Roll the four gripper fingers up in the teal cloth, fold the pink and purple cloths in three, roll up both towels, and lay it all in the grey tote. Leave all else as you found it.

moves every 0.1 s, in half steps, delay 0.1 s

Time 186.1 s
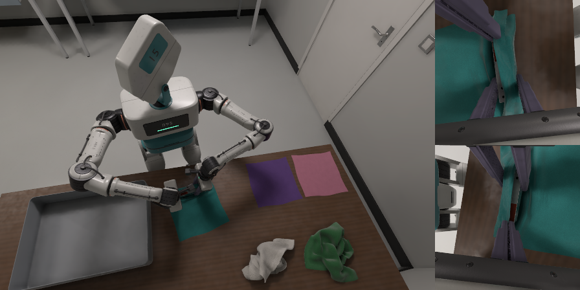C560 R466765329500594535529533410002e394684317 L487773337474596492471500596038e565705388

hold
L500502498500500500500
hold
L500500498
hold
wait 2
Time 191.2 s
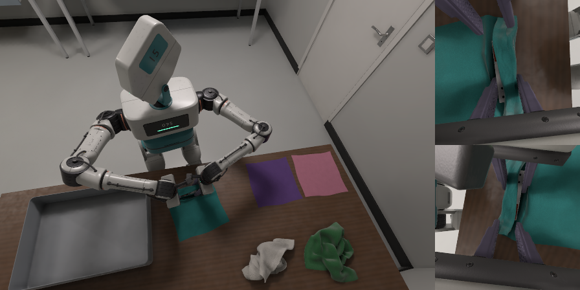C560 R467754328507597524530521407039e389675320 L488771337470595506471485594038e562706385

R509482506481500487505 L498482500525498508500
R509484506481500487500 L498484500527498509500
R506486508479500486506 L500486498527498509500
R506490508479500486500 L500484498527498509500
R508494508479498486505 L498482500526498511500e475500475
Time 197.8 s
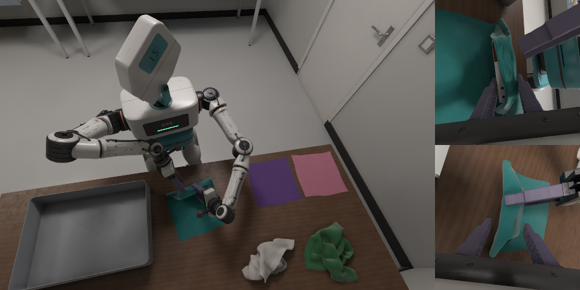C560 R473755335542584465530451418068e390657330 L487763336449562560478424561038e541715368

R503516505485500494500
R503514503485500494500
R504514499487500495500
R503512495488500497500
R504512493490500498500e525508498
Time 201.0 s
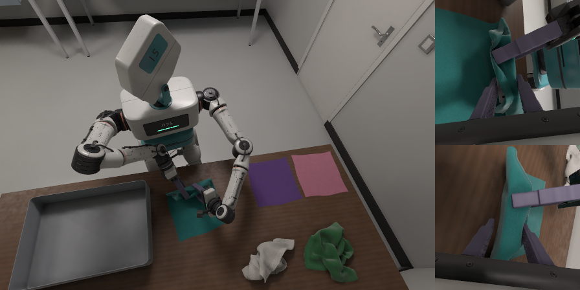C560 R477766329547574451526436428056e403667325 L487764336449562560478424561038e541715368

R503496497
R503496497
R501496496500500500492
R501494494
R501496494500500500492
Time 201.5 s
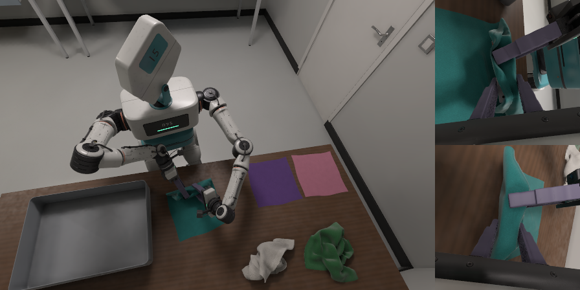C560 R477765328547574451526436428040e402666326 L487764336449562560478424561038e541715368

R501496496
R500498498500500500492
hold
R500500500500500500492
hold
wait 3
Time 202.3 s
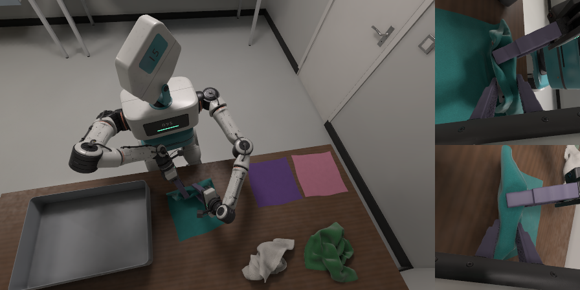C560 R478765328547574451526436428032e402665326 L487764336449562559478424561038e541715368

hold
hold
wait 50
L500498502500502500530
hold
hold
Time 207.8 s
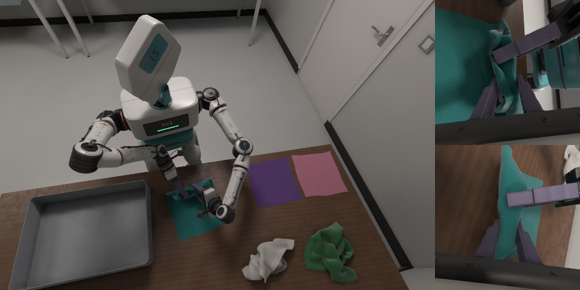C560 R478765328547574451526436428032e402665326 L487763336449562560478424561038e541715368

L500500500
hold
L500500500
hold
hold
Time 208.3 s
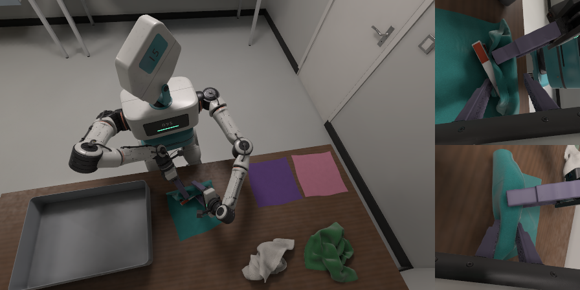C560 R478765327547574451526436428032e402665326 L487763336449562560478424561068e541715368

hold
hold
hold
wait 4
R500500502509500504500 L501502502491500496500
R500502502521500507500 L501504502479500493500
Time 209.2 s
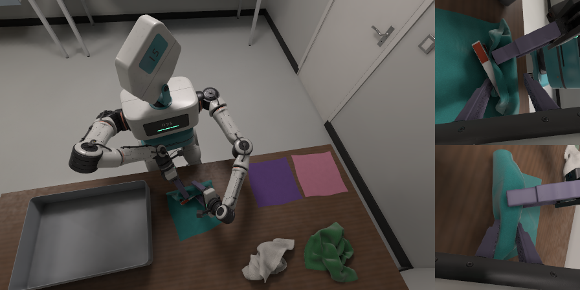C560 R477765328546576453527438426032e401665326 L487764336450564558478426563068e542714368

R499502504527500509500 L504502501473500491500
R497502503528500511500 L504502499473498491500
R499500504530500512500e480478514 L504502499471498491500e540474529
R499498504531500510500 L504500499468500490500
R499500504532500510500 L504500499468500488500
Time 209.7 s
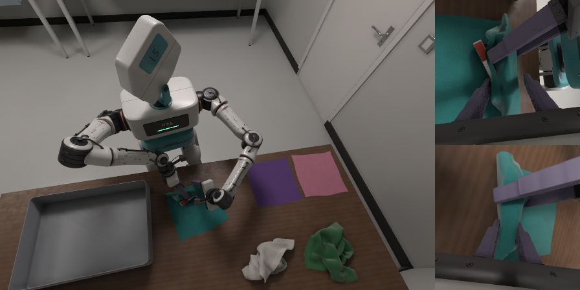C560 R477766329537590476532463413032e394660328 L488764336457582537471448580068e554708376

R499500504532500510500 L505502497468500488500
R499498504529500509500 L505502497471500491500
R499500506523500508500 L504500499477500492500
R499500504519500507500 L502500499483500494500
R499500504517500506500 L502500499485500494500
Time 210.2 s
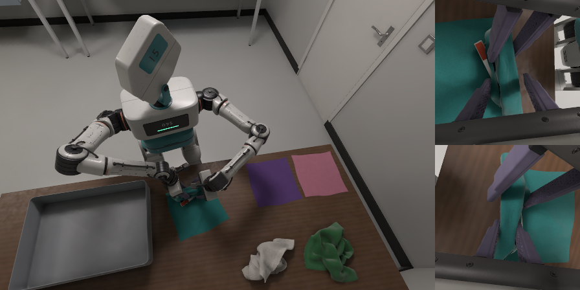C560 R477766329529596499534489407032e390668323 L489765335465592516467472590068e560704383

R499500504517500504500 L500500498483500494500
R499500504519500505500e501524488 L500500498481500493500
R499498504519500507500 L500500500483500494500
R500498502519500507500 L502500499483500494500
R500500502519500507500 L500500498481500493500e511486515
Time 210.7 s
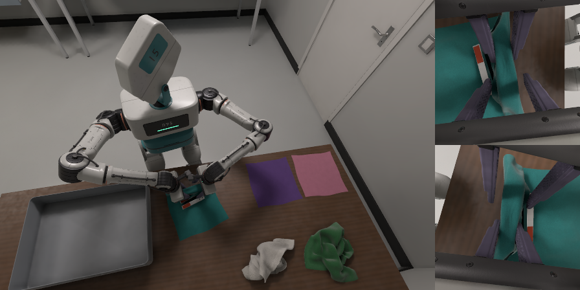C560 R477766330523596516534508406032e390675320 L489765335471596500466490594068e563702387

R500500502519500507500 L500500498481500493500
R499498504519500507500 L500500500481500493500
R499498504517500506500 L500500498483502494500
R498500501517500506500 L500500498483500494500
R500500502517500504500 L500500498483500496500
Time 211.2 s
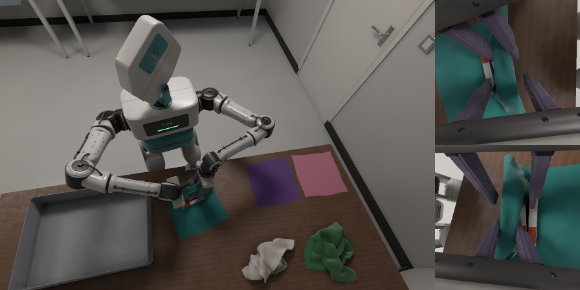C560 R476766331517593533533526409032e393682317 L489765334477596482466509594068e566700390

R500498502519500505500 L499500498483500496500
R499498504521500507500 L499500498479500493500
R499498504526500511500e526526496 L501500496474500489500
R499496504530500512500 L499500496470500488500
R499496504532500512500 L497500495468500488500
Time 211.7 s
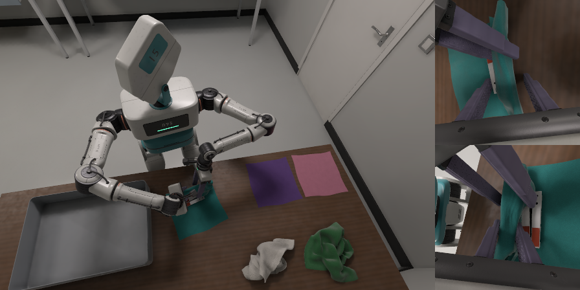C560 R476765332510584553530549418032e399690315 L489765333485591461468533589068e567699392

R499496504532500510500e530560495 L497498497468500488500
R499496504531500510500e530566497 L497498497470500488500
R499498504529500509500 L497498495471500491500
R499498504527500509500 L497498495473500491500e495510488
R499498504523500508500 L499498498477500492500
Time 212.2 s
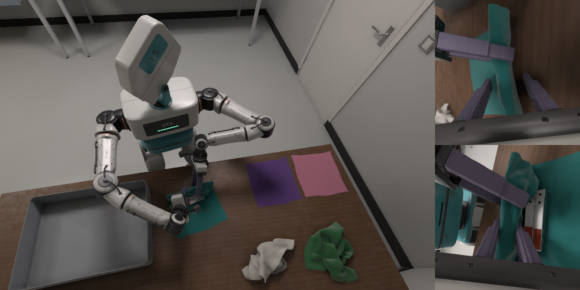C560 R476765333503566575524573435032e409705316 L488765332493577437472559576068e566702390

R500498502513500505500 L498498500487500495500
hold
L500500500
hold
hold
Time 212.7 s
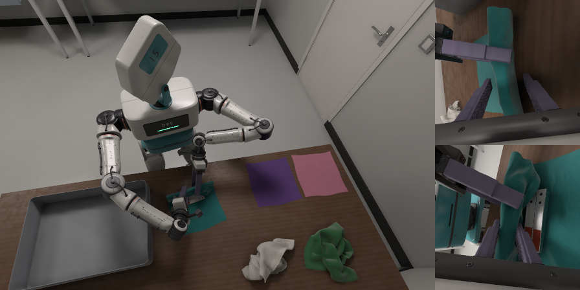C560 R476764333501562579522577440032e411707316 L488764332495574433474564572068e565703389

L499498504511500505500
L498494508521500507500
L500488508525500508500
L498488508527500509500
L498486508526500511500
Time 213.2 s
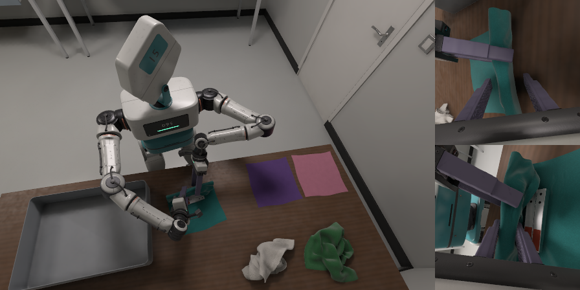C560 R476764333501562579522577440032e411707316 L488762334490584447470549582068e566698391

L500484508524500510500
L500478506525500508500
L501476504525500508496
L501474504525502508500e496482499
L503470503525500508492e498480500
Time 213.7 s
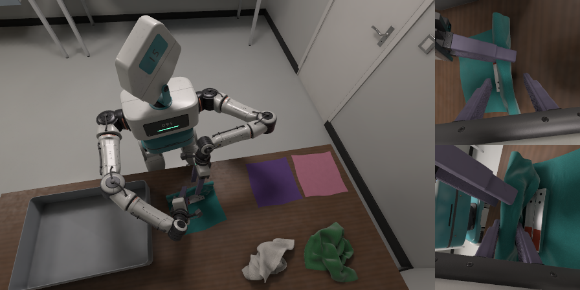C560 R476764333501562579522577440032e411707316 L488756335482593468467525591068e566694392

L506468501525500508500
L506468500523500508500
L504480501513500505500
L500492500
hold
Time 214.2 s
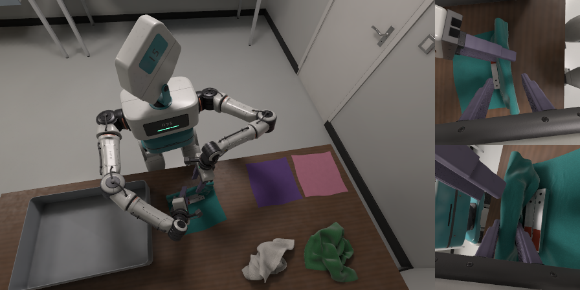C560 R476764333501562579522577440032e411707316 L489750336477596483466509594060e565692391

hold
R498500501492500498500 L503502495500500500496
R497502503485500494500 L505502489502500500492
R497500503481500493500 L505500487
R497500503479500493500 L506500485502498500500
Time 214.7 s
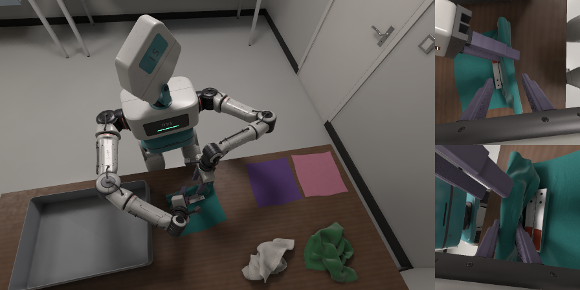C560 R475765334503569572524570433032e406703315 L490750334477596484466508594052e565692391

R497500505478498490500 L508502484502498500492
R496502507476498490500 L509504482502500500500
R497504505474500489500 L507504481502500500493
R499504506474500489500 L505506481504498501500
R497502505474498489500 L505510481504498501493
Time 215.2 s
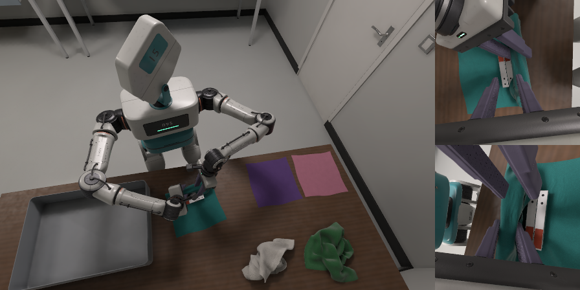C560 R475766335510584554530549418032e396695314 L492751328476596486465505594037e563693388

R497504505474498489500 L503514478
R497504505473500491500 L502516478502500500493
R497504505473500491500 L499518479
R497504505474498489500e482468508 L499522479501498502493
R497504505476498490500 L499524479
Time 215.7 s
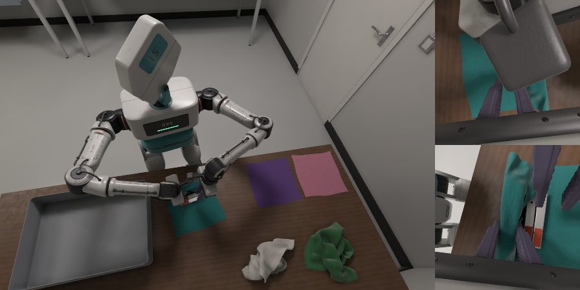C560 R474767337518594530535523409032e389687316 L492756323475596488465502593016e561696385

R497504505478500490500 L497528481502498500495
R499504506480500491500 L496530483502500500493
R497504503481498493500 L496530483502500500497e489506487
R499502504483498494500 L498528485
L498516491
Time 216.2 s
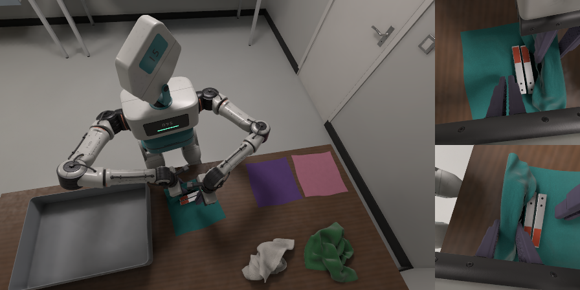C560 R473769338525596512537502407032e386681318 L491764318474596490464500593006e558699381

R500500502 L499506498
R498500500500500500500
hold
R500498502
hold
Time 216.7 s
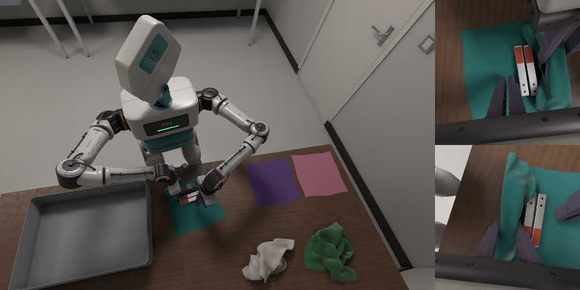C560 R473769338525596511536501407032e386680318 L491765317474596490464500593006e558700381

hold
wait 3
L500502502502500500500
L495514505509500504500
L489524510515500506500
L492526508515500506500
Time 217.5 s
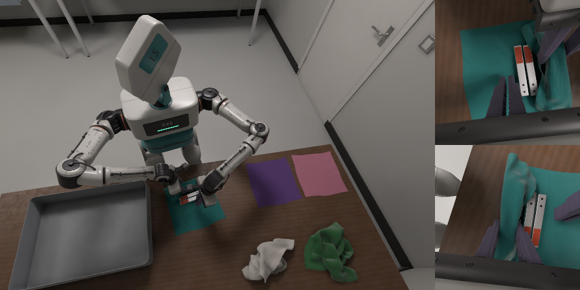C560 R473769338525596511537501407032e386680318 L490767318472596494464495593006e557702379

L494524507511500505500
L497520503
L500518502
L500514500
L500510500
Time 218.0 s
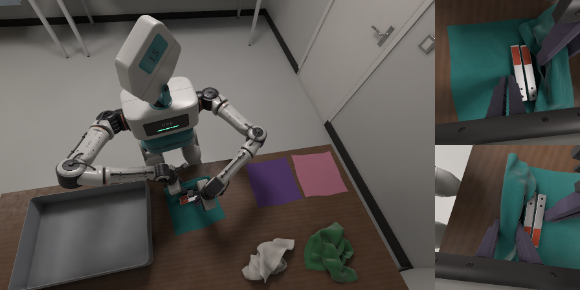C560 R473769338525596511537501407032e386680318 L489772319470595501464488593006e556705378

L500506500
hold
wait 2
L500506500502500500508
hold
hold
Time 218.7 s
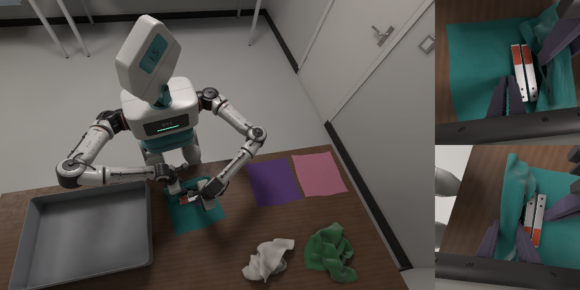C560 R473769338525596511537501407032e386680318 L489773319470595501464488593005e556706378

L500506500500500498500
L500506502500500498507
hold
L501506504498500500505
L498506508
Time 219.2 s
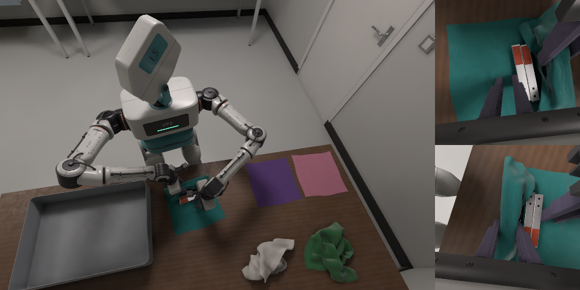C560 R473769338525596511537501407032e386680318 L489773320470595500464488593024e556705378

L498506510498500500506
L497506512498500500500
L497506512499500498505
L497506514499500498500
L497506512498500500509
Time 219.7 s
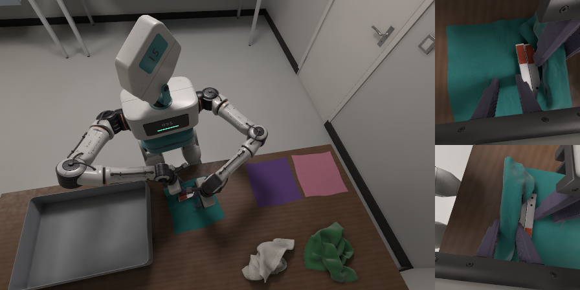C560 R473769338525596511537501407032e386680318 L488773322471596497464492593036e558705380

L497506512
L497506512500500500510
L497506514500500498500
L497506512500500498508
L497506512500500500500
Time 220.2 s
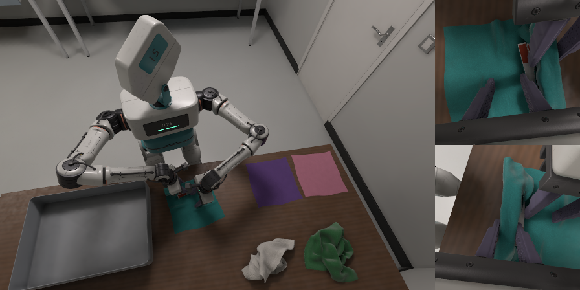C560 R473769338525596511537501407032e386680318 L487773325472596495464494593061e559705381

L498506510500500500504
L498504510
hold
hold
R500498498
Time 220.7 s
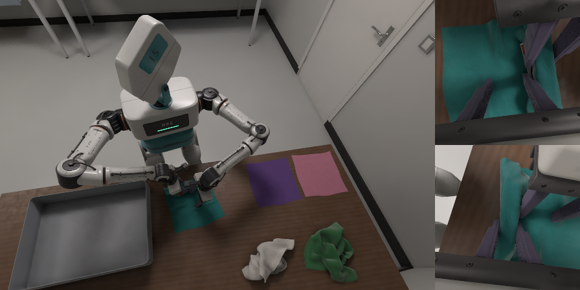C560 R473769338525596511537501407032e386680318 L487773326472596494464495593065e560705382

hold
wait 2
L500494500
L503484497
L503468497e498476500
L506458501500500500503
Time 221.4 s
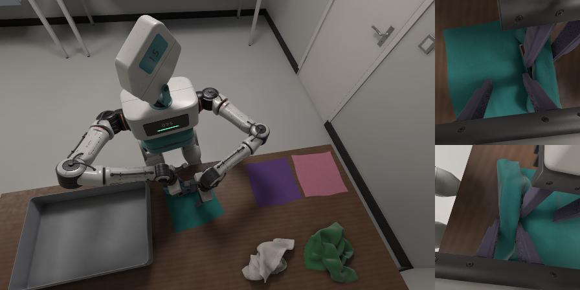C560 R473769338525596511537501407032e386680318 L487769325472596495464495593066e559702382

L509450504
L511450505500500500504
L509458506
L506470508
L501482513
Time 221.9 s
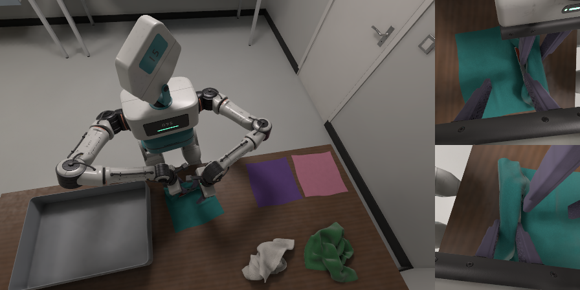C560 R473769338525596511537501407032e386680318 L489757327472596494464495593070e561697384

L496492524498500500500
L491496537496500499500
L488498547497500497503
L484500556497500497500
L481500557494500499500e513488522
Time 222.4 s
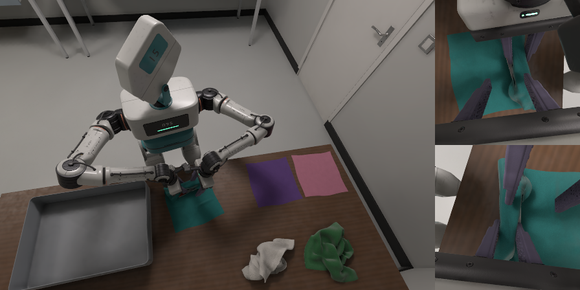C560 R473769338525596511537501407032e386680318 L487756338474596491464499593070e564696389

L488500538
L497500514500500500503
hold
hold
hold
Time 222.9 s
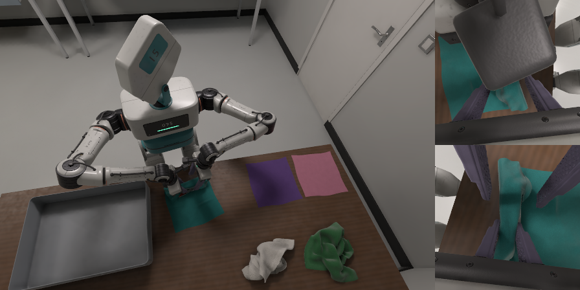C560 R473769338525596511537501407032e386680318 L485756342474596489463501593073e565694391

hold
L500514500
L498526500
L498530500
L498530501
L498530500
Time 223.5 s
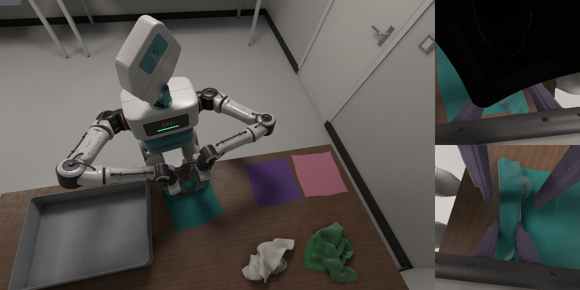C560 R473769338525596511537501407032e386680318 L485762342474596490464500593073e565698390

L498530500
L500532500
L498530500
L498530500
L500528500
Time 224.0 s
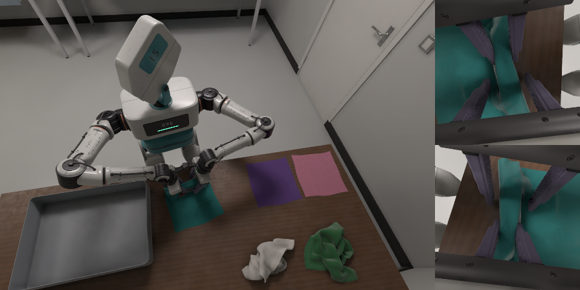C560 R473769338525596511537501407032e386680318 L484770342474596490464500593073e565702389

L500518500
hold
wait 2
L500500500500500500489
hold
hold
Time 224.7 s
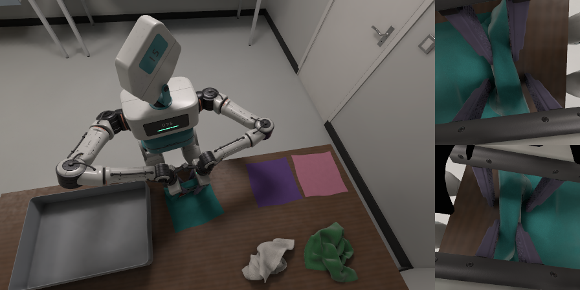C560 R473769338525596511537501407032e386680318 L484773342474596490464500593073e565703389

hold
hold
hold
L500500500500500500491
hold
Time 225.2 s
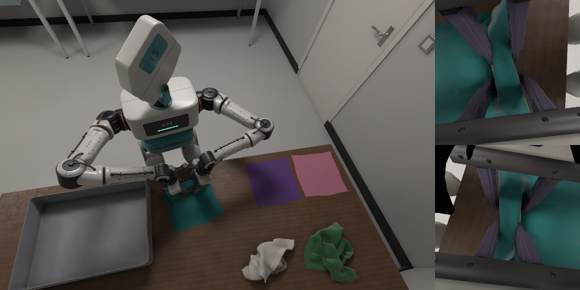C560 R473769338525596511537501407032e386680318 L484773342474596490464500593053e565703389

L500500500500500500490
hold
hold
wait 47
L500500500500500500490
hold
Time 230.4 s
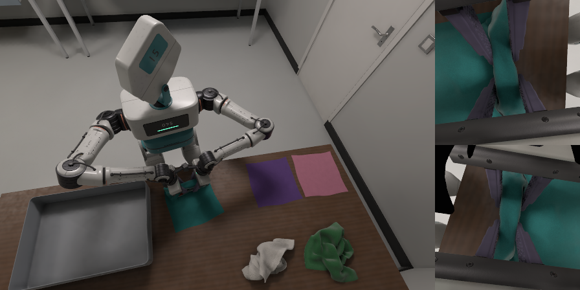C560 R473769338525596511537501407032e386680318 L484773342474596490464500593043e565703389

hold
L500500500
L500500500500500500490
hold
L500500500500500500490
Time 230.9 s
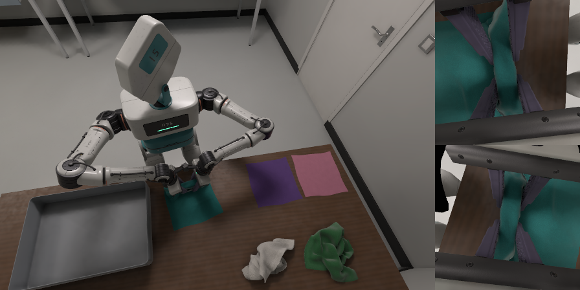C560 R473769338525596511537501407032e386680318 L484773342474596489463501593037e565703389

hold
hold
hold
hold
hold
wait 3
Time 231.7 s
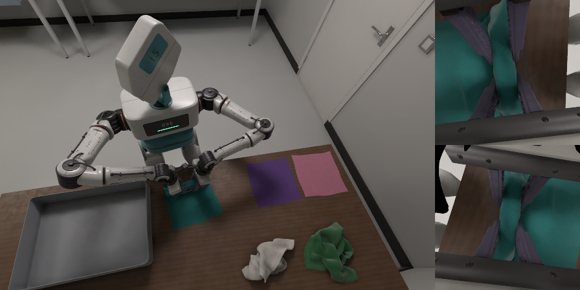C560 R473769338525596511536501407032e386680318 L484773342474596489463501593037e565703389

hold
hold
hold
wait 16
R500500502500500500510
R500500502500500500508
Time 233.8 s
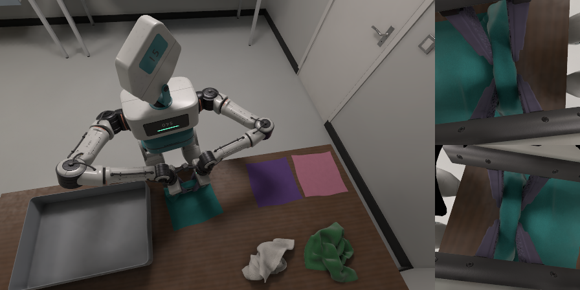C560 R473769338525596510536501407032e386680318 L484773342475596489463501593037e565703389

hold
hold
hold
hold
hold
